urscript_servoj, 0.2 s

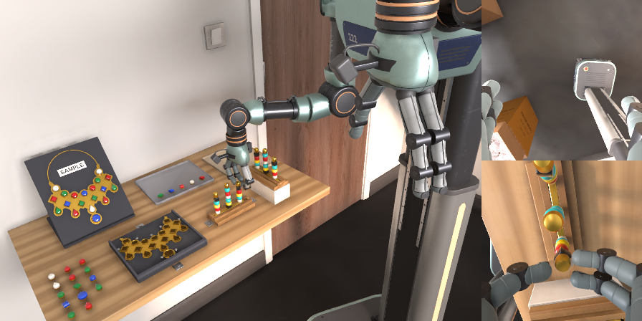R joints -7 0 104 -1 -97 76, 382 -236 80, 0 -1 -100, 25 -97 1, 18, tips 0 -18 129, 12 18 131, -12 16 130. L joints 16 99 128 -73 97 -52, 349 385 495, 0 0 -100, 0 -100 0, 126, tips 0 75 145, 12 -74 147, -12 -74 147. Torso joints 896. Base. Camera 630 745 739, -22 -84 -49, -95 29 -8
servoj([-0.1149, -0.0073, 1.8145, -0.0144, -1.6959, 1.3184]) # right
rq_move(219) # right
set_thumb([0.000, -0.018, 0.129]) # right
set_index([0.012, 0.018, 0.131]) # right
set_middle([-0.012, 0.016, 0.130]) # right
servoj([0.2817, 1.7324, 2.2422, -1.2696, 1.6932, -0.9038]) # left
rq_move(0) # left
set_thumb([0.000, 0.075, 0.145]) # left
set_index([0.012, -0.074, 0.147]) # left
set_middle([-0.012, -0.074, 0.147]) # left
set_torso([0.896])
set_base([0.000, 0.000, 0.0000])

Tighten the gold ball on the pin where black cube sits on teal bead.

servoj([-0.1165, -0.0063, 1.8291, -0.0113, -1.7057, 1.3013]) # right
set_index([0.012, 0.017, 0.131]) # right
servoj([0.2824, 1.7308, 2.2423, -1.2705, 1.6946, -0.9034]) # left
set_base([0.000, 0.000, -0.0004])
